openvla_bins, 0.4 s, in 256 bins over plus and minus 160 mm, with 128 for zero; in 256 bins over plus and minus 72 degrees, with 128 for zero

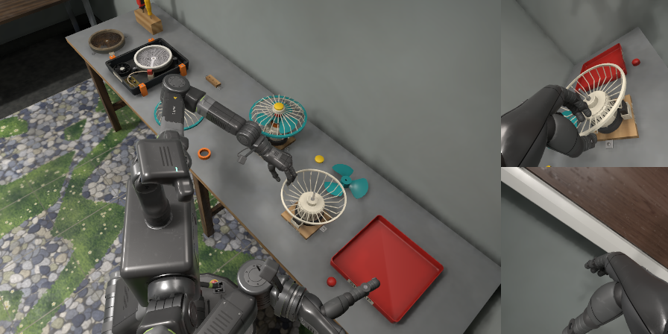R 218 245 595, 98 -20 1, 16 78 -61, 96, tips 15 -12 123, 21 106 124, 4 106 125, -13 107 122, -28 104 102. L 122 48 1376, 23 69 69, -86 -19 48, 27, tips 15 -26 125, 24 -68 125, 7 -67 126, -10 -40 62, -22 -40 57. Base. Camera 1298, 1 -60 -80

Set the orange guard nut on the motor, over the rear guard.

128 128 128 128 128 128 255 128 128 128 128 128 128 128 128 128 128 128 128 128 128 128 81 86 133 131 114 119 172 128 145 129 128 111 128 128 111 128 128 128 129 128 128 128 128 128 128
